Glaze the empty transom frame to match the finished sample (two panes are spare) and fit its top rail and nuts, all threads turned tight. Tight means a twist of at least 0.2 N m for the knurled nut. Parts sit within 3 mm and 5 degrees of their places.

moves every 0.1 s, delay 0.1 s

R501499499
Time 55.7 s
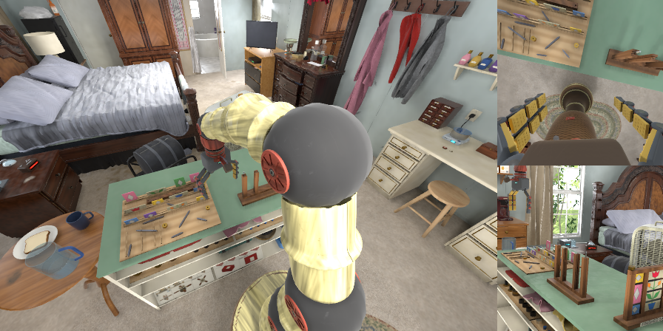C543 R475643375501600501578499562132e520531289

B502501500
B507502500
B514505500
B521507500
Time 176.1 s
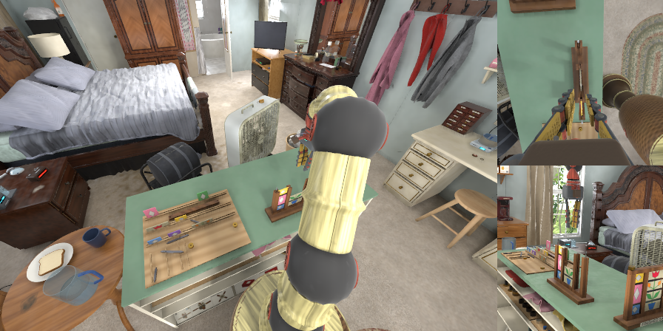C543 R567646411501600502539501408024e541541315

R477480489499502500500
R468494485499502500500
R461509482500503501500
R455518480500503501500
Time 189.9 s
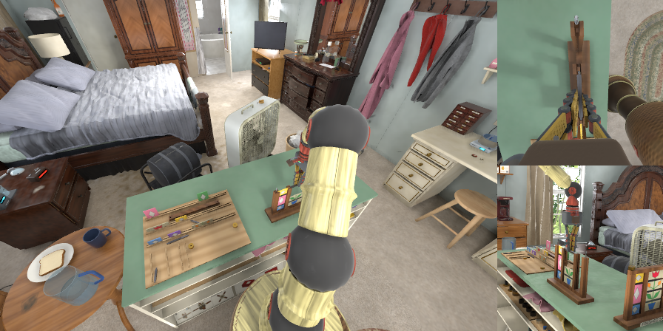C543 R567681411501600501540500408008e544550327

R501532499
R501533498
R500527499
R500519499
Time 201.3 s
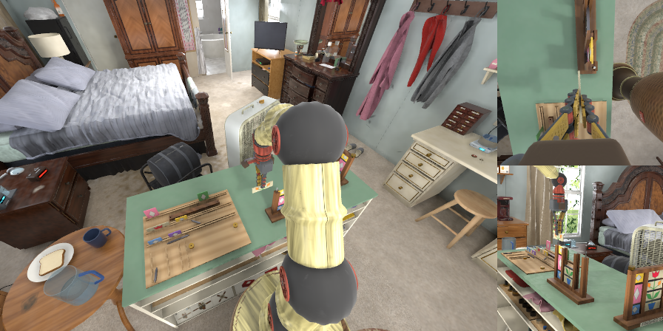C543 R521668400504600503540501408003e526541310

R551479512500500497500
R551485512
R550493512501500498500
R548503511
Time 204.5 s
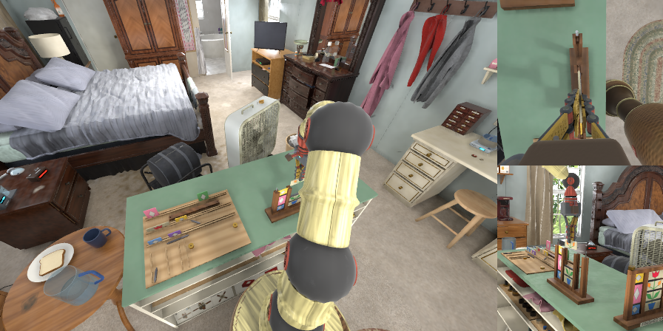C543 R567670411508600504540500408003e541546320

R499502498
R498499498
R499499498499500502500
R500501499498500504500
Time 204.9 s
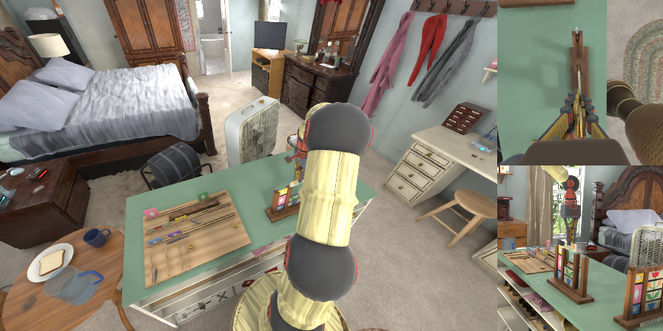C543 R566672410508600504540500408003e541546321

R501502499498500505500
R501504499498500505500
R501509499
R500515498
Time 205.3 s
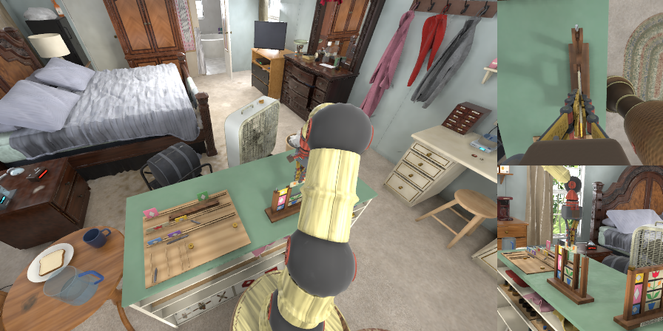C543 R567674411502600501540500408003e543548324

R500523498
R500529498
R500529499
R500524499
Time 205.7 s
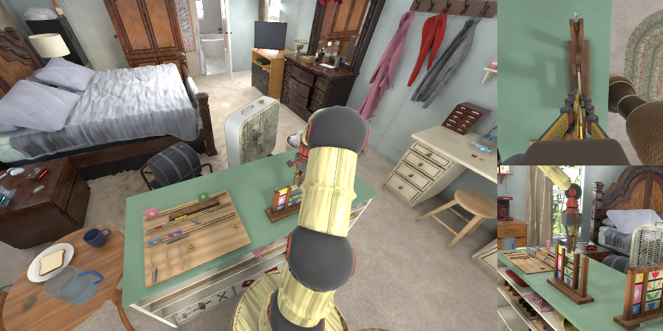C543 R567684411501600500540500408003e545552328

R500517498
R500512498
R500506498
hold
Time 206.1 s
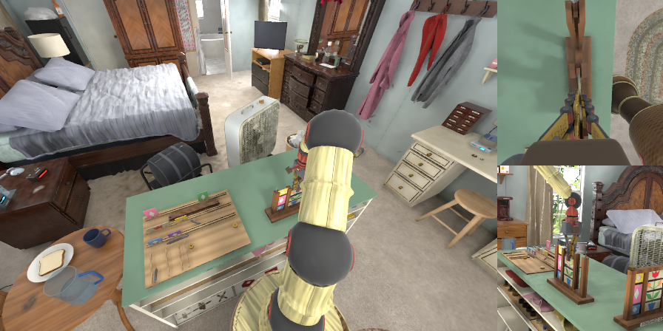C543 R567693410501600500540500408003e546555332

hold
R500498498
R500499498500501500518
hold
hold
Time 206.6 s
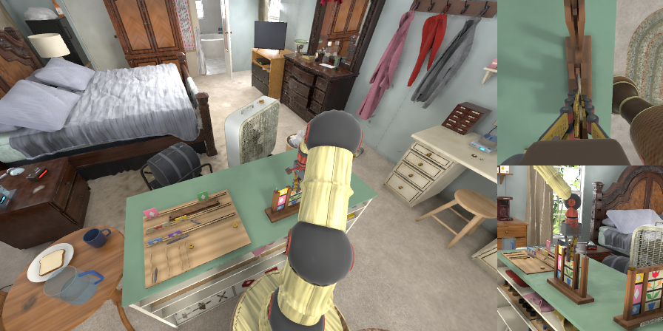C543 R567694411501600501540500408003e546556332

hold
hold
hold
hold
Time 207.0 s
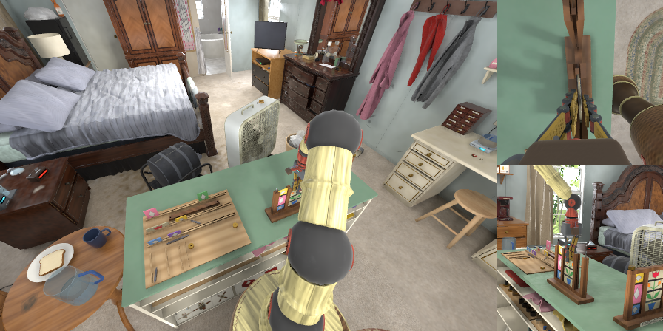C543 R567694410501600500539500408015e546556332

hold
hold
hold
R500493499500500500540
R500486499500500500540
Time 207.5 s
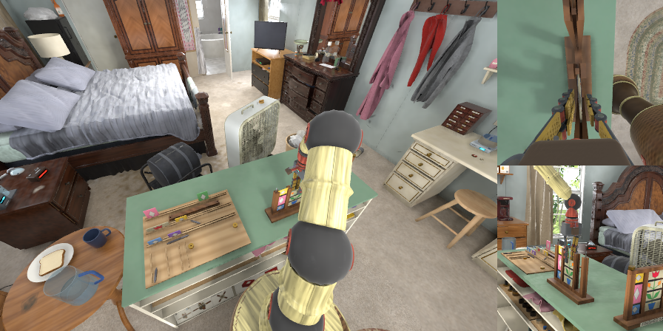C543 R567694411501600500539500408024e546556333

R500476499500500500540
R499468498500500500540
R499457498500500500540
R499449498500499500540
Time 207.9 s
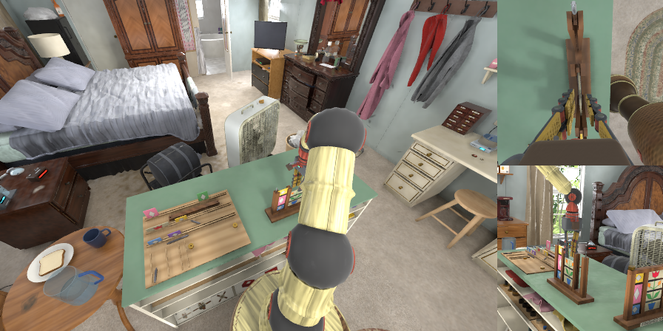C543 R567685411501600500539500408025e545552328

R500445498500499500540
R499445498500499500540
R495450497500496500540
R490459496499492500540
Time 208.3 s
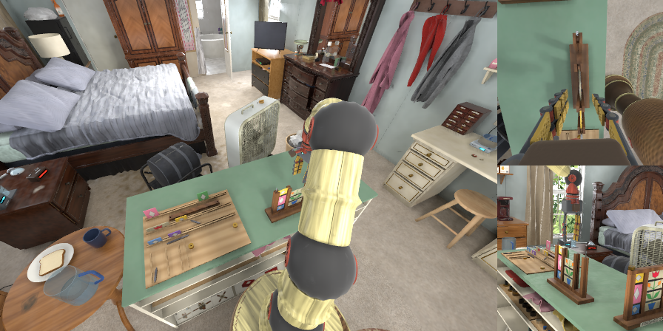C543 R567663411501600501540500408057e542545319

R482473493499485500540
R474485490500478501540
R465499486500470501539
R459508484500465500500
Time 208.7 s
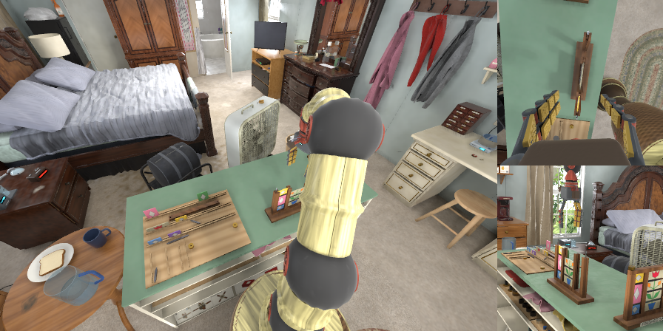C543 R560651408501600501559500419092e538540313

R456514483500463500500
R456515483500462500500
R456516483499461500500
R456516484500461501500
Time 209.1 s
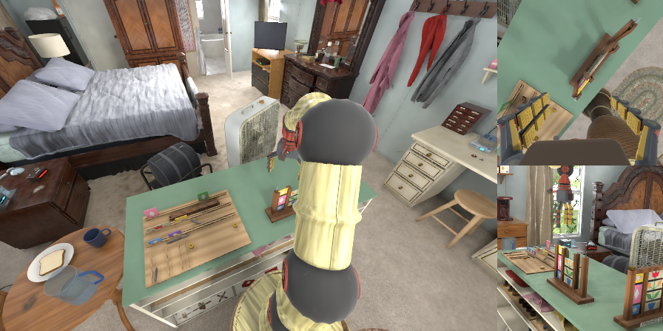C543 R542657402501600501592499461123e533539308

R456516483500461501500
R456516483500462501500
R455515483500462501500
R455516483500462501500
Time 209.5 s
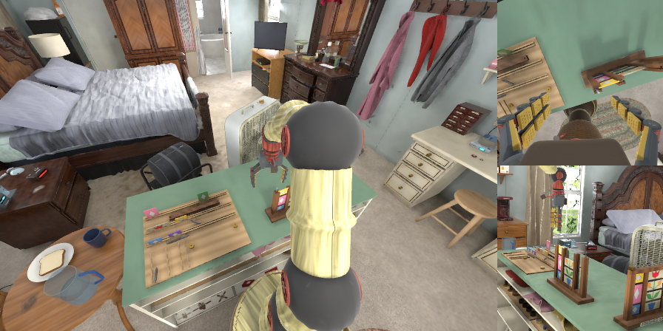C543 R523664396501600501598499518122e528539306

R455516484500461501500
R456516484500461501500
R456515484500462501500
R456516483500462501500
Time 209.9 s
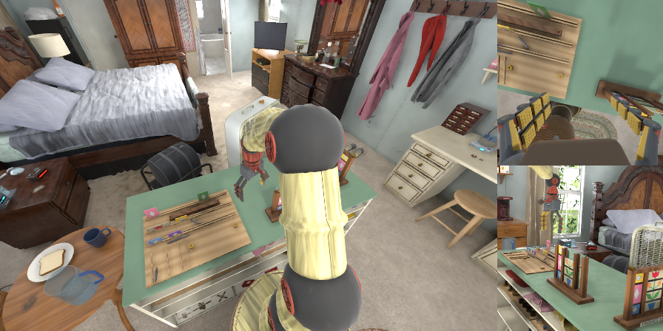C543 R504672390501600501572499569122e522540306

R455516483499461501500
R455516484499461501500
R456516484500462501500
R456516484500462501500
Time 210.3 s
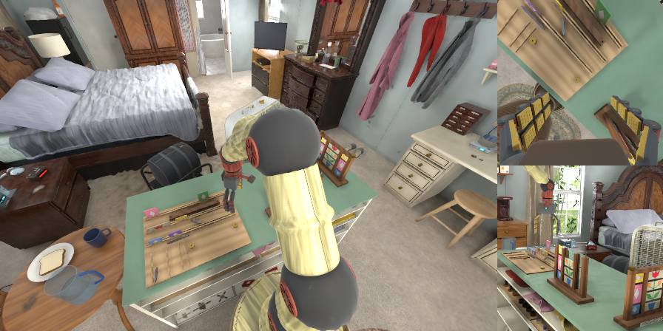C543 R485679383501600500523499597122e515542308

R456516484500461501500
R456516484500461502500
R456516485500462502500
R457516485499462501500
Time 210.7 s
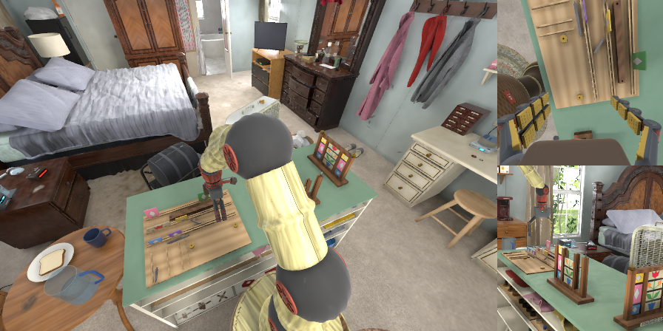C543 R466686377501600501466500594122e506545310

R456516485499461501500
R456517485500461501500
R456517485500462501500
R456516484500462502500
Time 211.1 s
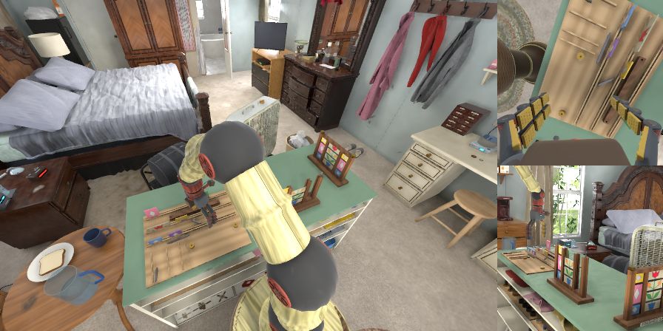C543 R447694370502600500420501560122e495551313

R456515485500461502500
R458516485500462501500
R461519487500465501500
R465523489499469501500
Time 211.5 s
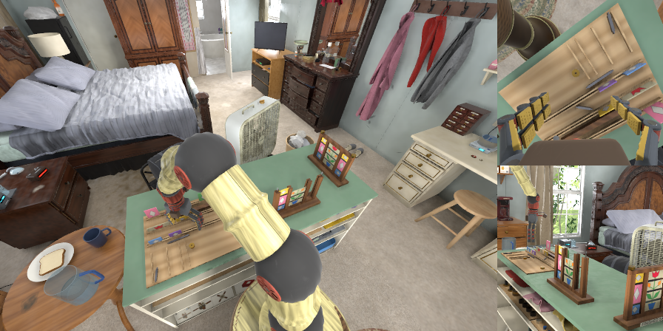C543 R428701364502600501400502507122e483557314

R473529491499475501500
R480533494500482502500
R490533497500490502500
R496529499500496501500
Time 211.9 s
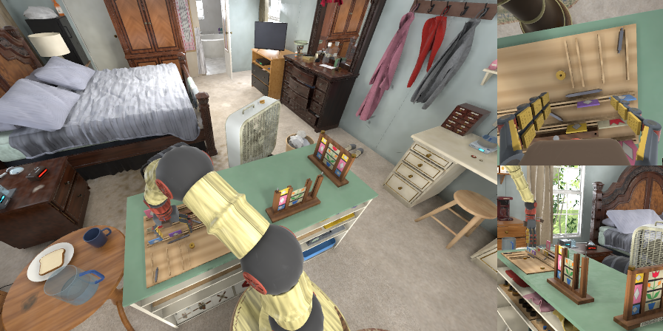C543 R416714360502600501405502468122e472567316

R500521500
R502513500
R502505500
hold
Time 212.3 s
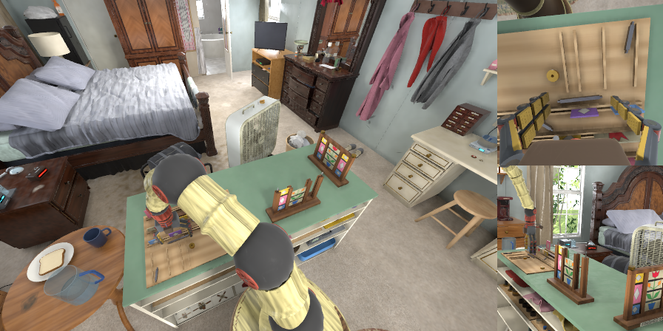C543 R414724359501600500406501465122e468573318

R501499500
hold
hold
hold
R502498501
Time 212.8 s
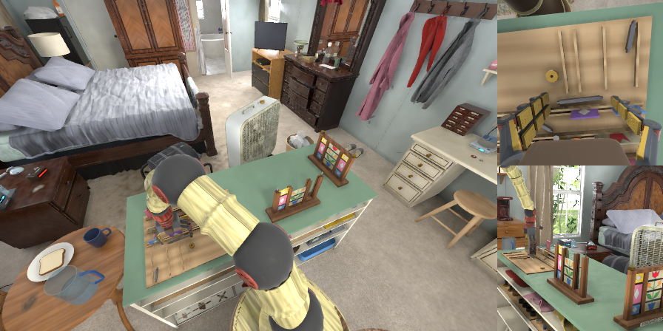C543 R414725359501600501406501465122e467573319

hold
R502498501
hold
hold
hold
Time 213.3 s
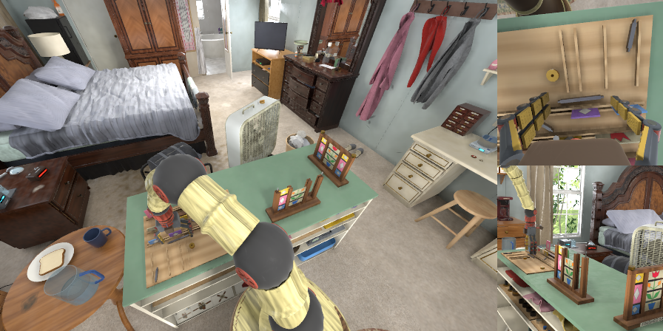C543 R414725360501600501406501465122e467573319

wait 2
R502505500500500501500
R501512500
R501516500
R501514500
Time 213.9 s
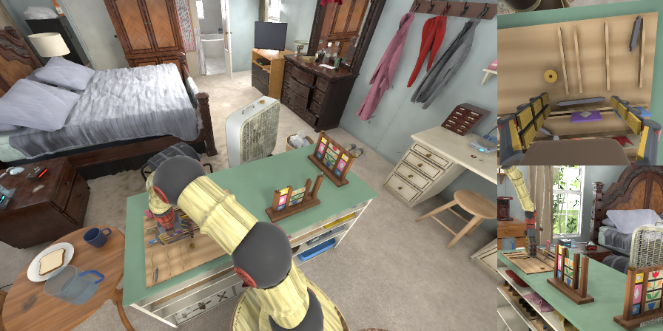C543 R414729360500600500406500465122e466575320

R502508499
R502501499
hold
R502498500501500500460
